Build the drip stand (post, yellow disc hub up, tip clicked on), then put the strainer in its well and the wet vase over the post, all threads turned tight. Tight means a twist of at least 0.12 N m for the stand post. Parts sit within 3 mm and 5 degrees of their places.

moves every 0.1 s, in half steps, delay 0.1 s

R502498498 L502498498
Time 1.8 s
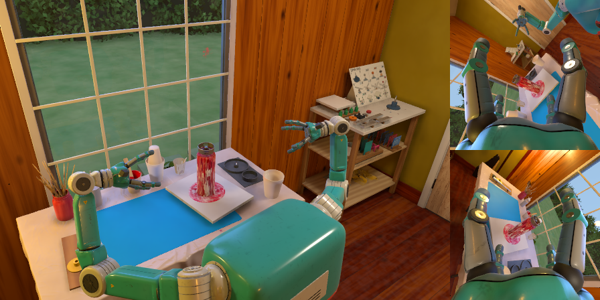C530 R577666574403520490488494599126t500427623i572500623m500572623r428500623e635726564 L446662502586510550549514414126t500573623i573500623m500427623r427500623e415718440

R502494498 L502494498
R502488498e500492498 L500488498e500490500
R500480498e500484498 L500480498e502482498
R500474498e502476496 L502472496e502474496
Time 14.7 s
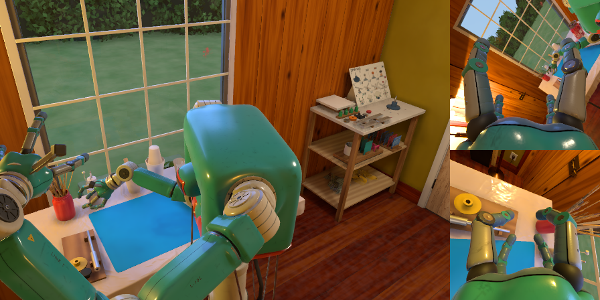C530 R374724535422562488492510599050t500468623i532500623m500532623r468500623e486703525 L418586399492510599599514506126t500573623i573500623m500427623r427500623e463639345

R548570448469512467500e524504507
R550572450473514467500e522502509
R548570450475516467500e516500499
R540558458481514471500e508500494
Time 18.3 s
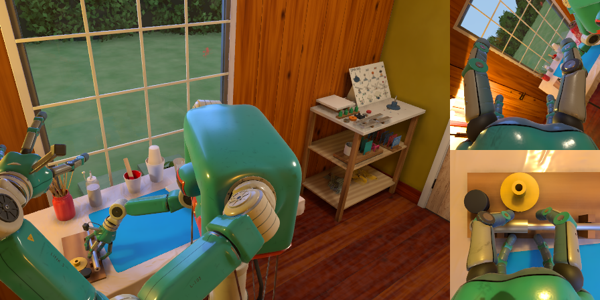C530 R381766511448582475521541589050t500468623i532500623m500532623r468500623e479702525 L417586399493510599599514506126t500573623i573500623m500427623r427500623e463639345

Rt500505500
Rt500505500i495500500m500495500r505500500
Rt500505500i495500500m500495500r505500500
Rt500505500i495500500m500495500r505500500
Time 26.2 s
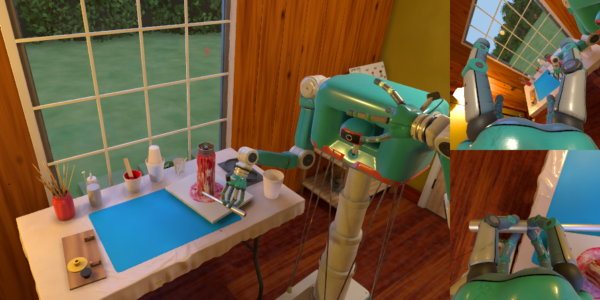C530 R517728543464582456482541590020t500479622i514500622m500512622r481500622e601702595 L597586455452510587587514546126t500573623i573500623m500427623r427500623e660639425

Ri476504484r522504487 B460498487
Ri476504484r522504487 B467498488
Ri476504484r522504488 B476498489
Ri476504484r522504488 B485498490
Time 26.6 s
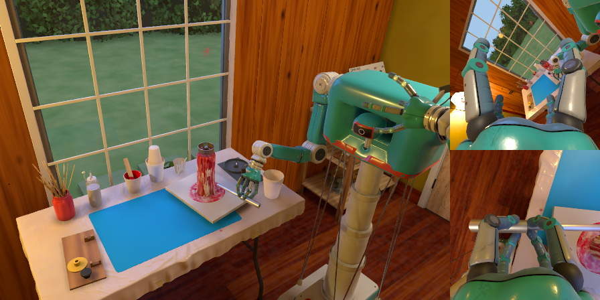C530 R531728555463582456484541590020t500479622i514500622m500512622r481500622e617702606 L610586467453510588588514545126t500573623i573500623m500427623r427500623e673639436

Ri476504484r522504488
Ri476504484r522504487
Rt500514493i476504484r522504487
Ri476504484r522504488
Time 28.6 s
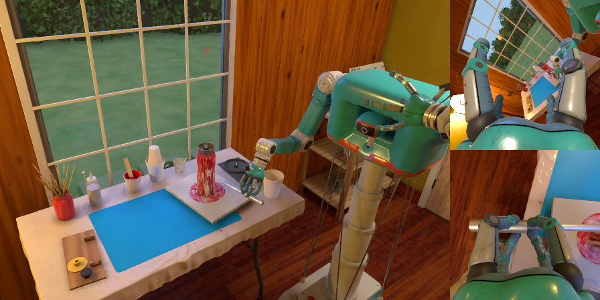C530 R534728560462582457486541590020t500479622i514500622m500512622r481500622e605700633 L611586470455510589589514543126t500573623i573500623m500427623r427500623e674639438

R506496506i476505484r522505488e456472552
R509490530500498508500i476505484r522505488e490482554
R513482557499498516500i476505484r522505488e525492563
R522476581501500524500i476505484r522505488e551494578
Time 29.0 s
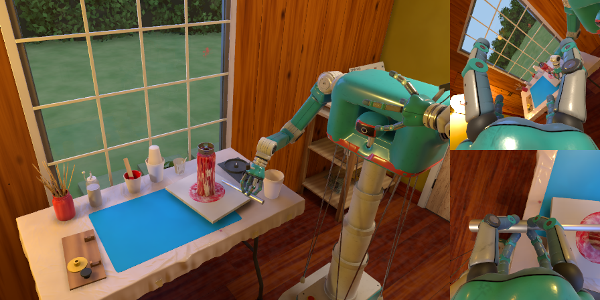C530 R535727562460581457484540590020t500479622i514500622m500512622r481500622e597695645 L611586469455510589589514543126t500573623i573500623m500427623r427500623e674639438

R524472595503500530500i476505484r522505488e566488589
R523470601506502534500i476505484r522505488e574480589
R524470599508504534500i476505484r522505488e578476582
R526470599510504535500i476505484r522505488e583472574
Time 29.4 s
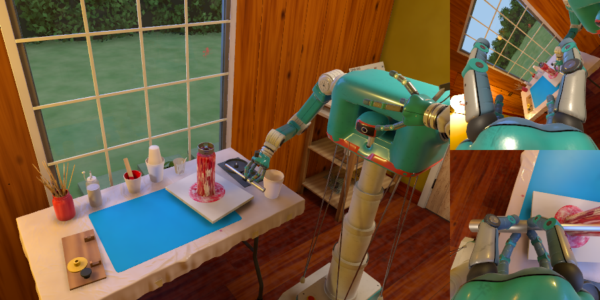C530 R539722582443571459476534591020t500479622i514500622m500512622r481500622e611692664 L611585470455510589589514543126t500573623i573500623m500427623r427500623e674639438

R526472599515504533500i476505484r522505488
R524478599519506533500t500513494i476505484r522505488
R521484601520508535500i476505484r522505488
R521492601524510535500i476505484r522505488e607474517
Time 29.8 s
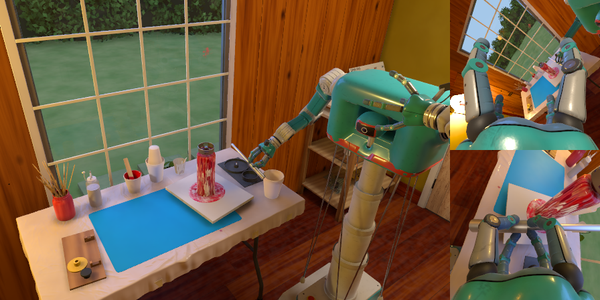C530 R544716604425558468473517595020t500479622i514500622m500512622r481500622e630686678 L611586470455510589589514543126t500573623i573500623m500427623r427500623e674639438

R521502601527512533500i476505484r522505488e608482497
R521514601531516533500i476505484m499479488r522505488e612494469
R520522599535516534500i476505484m499479488r522505488
R518528595537518530500i476505484m499480488r522506487
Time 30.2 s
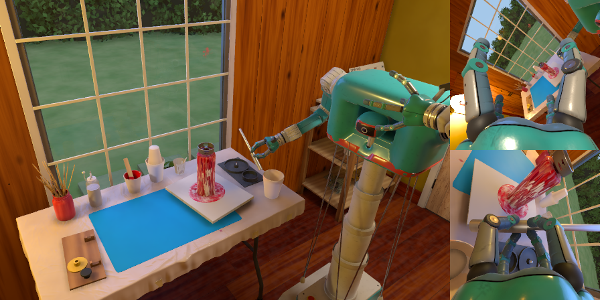C530 R548717628410542485480491598020t500479622i514500622m500512622r481500622e654681678 L611586470455510589589514543126t500573623i573500623m500427623r427500623e674639438

R516534591537520526500i476505483m499480488r522506487
R513530571531516519500i476505483m499480488r522506487e558538364
R512526549526512511500i476505483m499481488r522506487e527530387
R510522535520510507500i476505484m499481489r522506487e503506480
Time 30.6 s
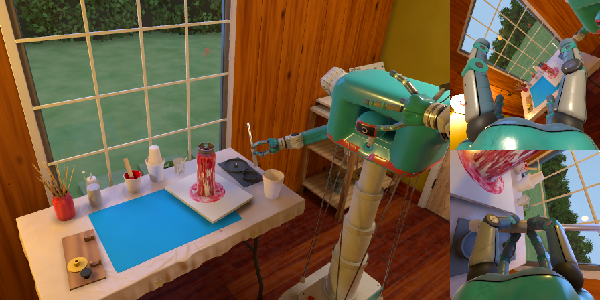C530 R552724647403525505496464593020t500479622i514500622m500512623r481500622e672687654 L611586470455510589589514543126t500573623i573500623m500427623r427500623e674639438

R507510518i476505484m499481489r522506487e492492536
R502498508i476505484m499481489r522506487
Ri476505484m499481489r522506487
R500496498502500502500i476505484m499481489r522506487
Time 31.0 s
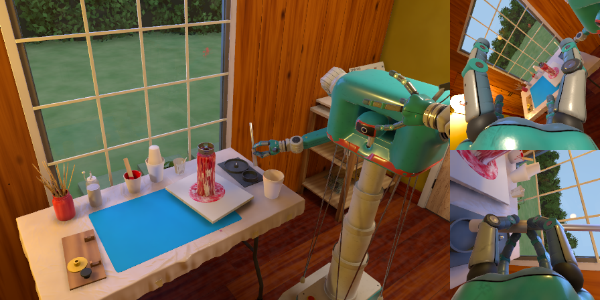C530 R553727652403522512501456590020t500479622i514500622m500512623r481500622e672688653 L611585470455510589589514543126t500573623i573500623m500427623r427500623e674639438

R500496500i476505484m499481489r522506487
Ri476506484m499481489r522506487
R500494502i476506484m499481489r522506487
R494476510504500502500i476506484m499481489r522506487
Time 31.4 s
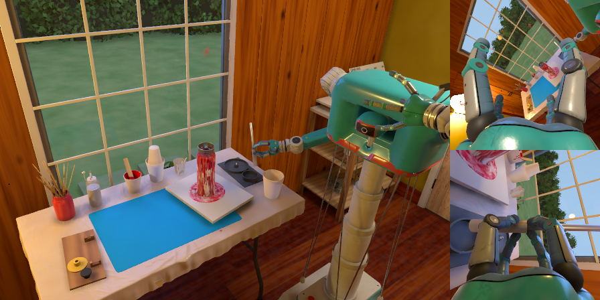C530 R553727652403521512501455590020t500479622i514500622m500512623r481500622e672688654 L611586470455510589589514543126t500573623i573500623m500427623r427500623e674639438

R483456521508498502500i476506484m499481489r522506487
R472442537512496505500i476506484m499481489r522506487
R464434548518496507500i476506484m499481489r522506487e480496533
R459454556522498511500i476506484m499481489r522506487e477524475
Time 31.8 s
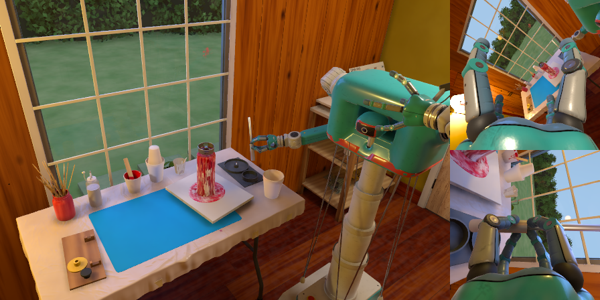C530 R549719656402518511501451587020t500479622i514500622m500512623r481500622e671687657 L611586470455510589589514543126t500573623i573500623m500427623r427500623e674639438

R459484562522498511500i476506484m499481489r522506487e462556404
R467520563520498507500i476506484m499481489r522506487e438568371
R475554557518498507500i476506484m499481489r522506487e417558386
R482574551518498509500i476506484m499481489r522506487e409540426
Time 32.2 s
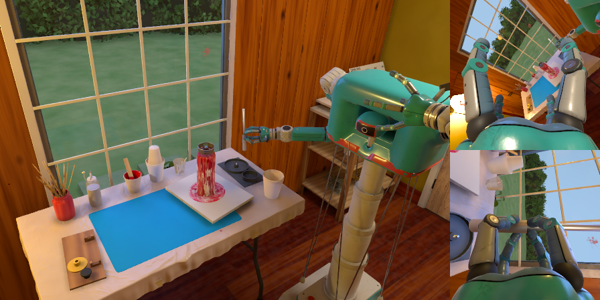C530 R540716670401510511503438578020t500479622i514500622m500512623r481500622e662696642 L611586470455510589589514543126t500573623i573500623m500427623r427500623e674639438

R486584549516500507500i476506484m499481488r522506487e410526464
R490580542514500505500i476506484m499481489r522506487e420516492
R491564532510500502500i476506484m499481489r522506487e438510507
R495542522506500502500i476506484m499481489r522506487
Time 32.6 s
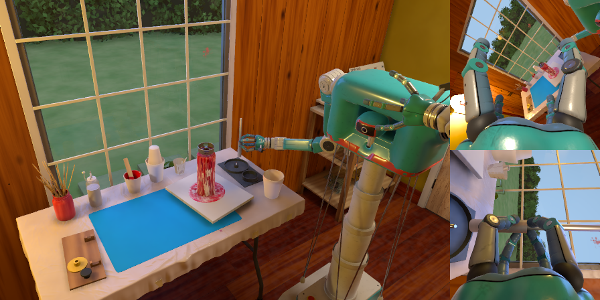C530 R537733680401502511506430571020t500479622i514500622m500512623r481500622e642703632 L611586470455510589589514543126t500573623i573500623m500427623r427500623e674639438

R498516510i476506484m499481489r522506487
Ri476506484m499481489r522506487
R502498500i476506484m499481489r522506487
Ri476506484m499481489r522506487
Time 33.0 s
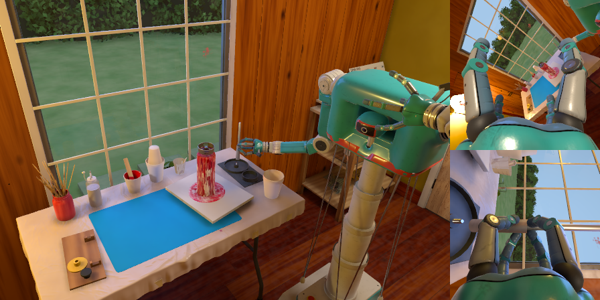C530 R536739682401501511507428569020t500479622i514500622m500512623r481500622e637704634 L611586470455510589589514543126t500573623i573500623m500427623r427500623e674639438

Ri476506484m499481489r522506487
Ri476506484m499481489r522507487
Ri476506484m499481489r522507487
Ri476506484m499481489r522507487
Ri476506484m499481489r522507487
Rt500512494i476506484m499481489r522507487
R498502500i476506484m499481489r522507487
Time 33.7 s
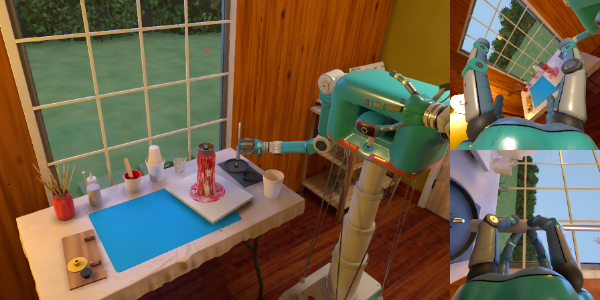C530 R536739682401501511507428569020t500479622i514500622m500512623r481500622e637704634 L611586470455510589589514543126t500573623i573500623m500427623r427500623e674639438

R492510496502500500500i476506484m499481488r522507487
R488514493i476506484m499481488r522507487
Ri476506484m499481488r522507487
Ri476506484m499481489r522507487
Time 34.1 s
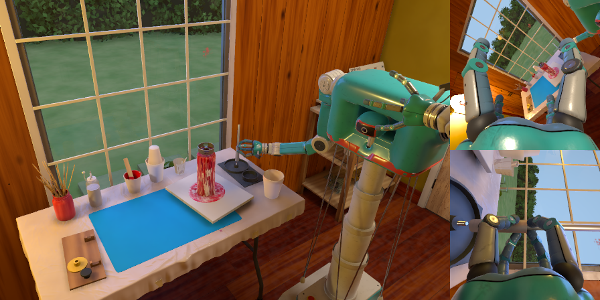C530 R534741681401501511507428569020t500478622i514500622m500512622r481500622e634704634 L611586470455510589589514543126t500573623i573500623m500427623r427500623e674639438

Ri476506484m499481489r522507487
Ri476507484m499481489r522507487
Ri476507484m499481488r522507487
Ri476507484m499481488r522507487
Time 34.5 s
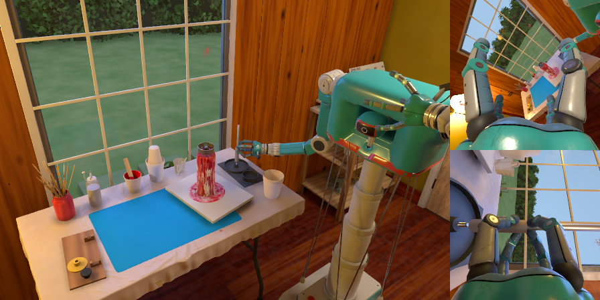C530 R534741681401501511507428569020t500478622i514500622m500512623r481500622e634704634 L611586470455510589589514543126t500573623i573500623m500427623r427500623e674639438

Ri476507484m499481488r522507487
Ri476507484m499481489r522507487
R500500500i476507484m499481489r522507487
R500508498i476507484m499481489r522507487
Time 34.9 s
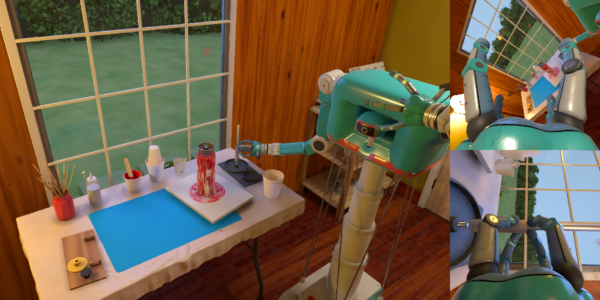C530 R534741681401501511507428569020t500478622i514500622m500512622r481500622e634704634 L611586470455510589589514543126t500573623i573500623m500427623r427500623e674639438

R500512498500500502500i476507484m499481488r522507487
R500514500i476507484m499481488r522507487
R500514500i476507484m499481488r522507487
R502510502i476507484m499481488r522507487
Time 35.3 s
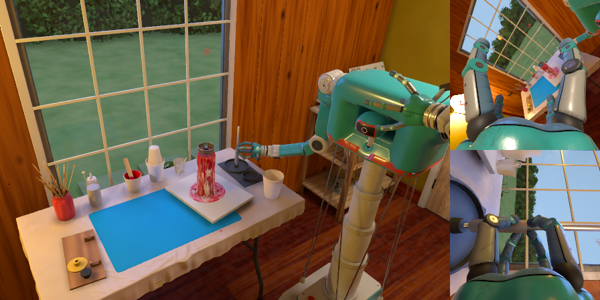C530 R534744681401500511508428569020t500478622i514500622m500512622r481500622e632704634 L611586470455510589589514543126t500573623i573500623m500427623r427500623e674639438

R502504502i476507484m499481489r522507487
R500500500i476507484m499481489r522507487
Ri477507484m499481488r522507487
Ri477507484m499481488r522507487
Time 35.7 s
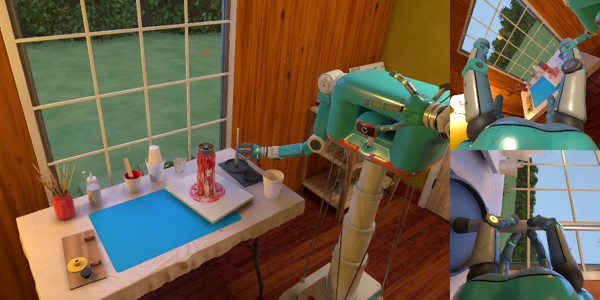C530 R534746681401500511508428569020t500478622i513500622m500512623r481500622e631704635 L611586470455510589589514543126t500573623i573500623m500427623r427500623e674639438

Ri477507484m499481488r522507487
Ri477507485m499481489r522507488
Ri477507484m499481489r522507487
Ri477507484m499481489r522507487e508498510
